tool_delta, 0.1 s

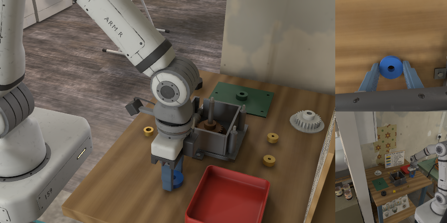R 13 536 549, -1 100 0, 38 0 92, 43. Base. Camera 1412, 0 56 83, 100 0 0

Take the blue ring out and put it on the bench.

R500500503500500500490 B500500500
